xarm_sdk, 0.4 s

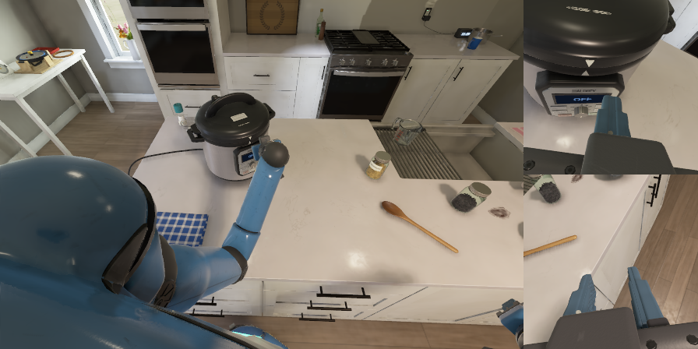R 480 -405 1144, 69 -32 -65, -42 -91 0, 40. L 627 370 1175, 60 56 -57, 73 -68 10, 0. Base. Head 32 48. Camera 97 41 1715, 57 35 -74, 53 -85 0
right.set_servo_cartesian([480.5, -405.3, 1144.2, -179.8, -49.7, -25.3])
right.set_gripper_position(366)
left.set_servo_cartesian([627.2, 370.0, 1174.7, 169.9, -55.0, 55.2])
left.set_gripper_position(0)
base.move(0.0, 0.0, 0.0)
head.move(32.0, 48.1)

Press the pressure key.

right.set_servo_cartesian([480.4, -405.2, 1144.3, -179.8, -49.7, -25.3])
left.set_servo_cartesian([579.3, 378.9, 1099.1, 176.7, -56.2, 61.0])
left.set_gripper_position(3)
base.move(-0.1, 0.0, 0.0)
